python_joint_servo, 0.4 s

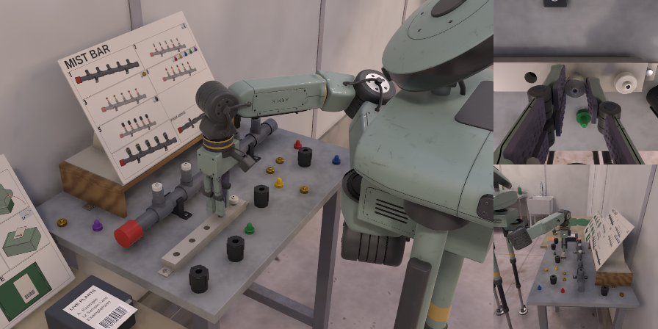R joints 69 106 -70 125 -65 96 -119, 582 -12 58, 0 0 -100, 0 -100 0, 20. Torso joints 579. Base. Camera -32 819 798, 46 -71 -53, -84 -55 0
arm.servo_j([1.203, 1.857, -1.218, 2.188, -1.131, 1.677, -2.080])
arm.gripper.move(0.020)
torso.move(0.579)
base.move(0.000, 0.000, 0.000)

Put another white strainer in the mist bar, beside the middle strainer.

arm.servo_j([1.233, 1.927, -1.106, 2.012, -1.037, 1.800, -2.188])
arm.gripper.move(0.010)
torso.move(0.577)
